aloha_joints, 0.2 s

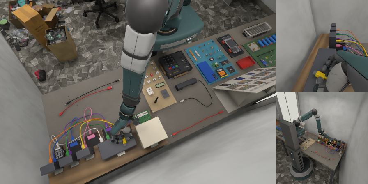R joints 47 53 118 -36 69, 470 -380 953, 70 8 -71, -11 -97 -22, 9, tips 18 29 107, 18 62 108, 6 43 68. Torso joints 800. Base. Camera 520 -355 1690, -33 18 -93, 40 92 3
[0.814, 0.921, 2.052, -0.627, 1.205, 0.09, 0.018, 0.029, 0.107, 0.018, 0.062, 0.108, 0.006, 0.043, 0.068, 0.800, 0.000, 0.000, 0.000]

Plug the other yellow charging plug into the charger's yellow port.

[0.815, 0.910, 2.045, -0.585, 1.209, 0.10, 0.018, 0.029, 0.107, 0.018, 0.064, 0.108, 0.006, 0.043, 0.072, 0.800, 0.000, 0.000, 0.000]
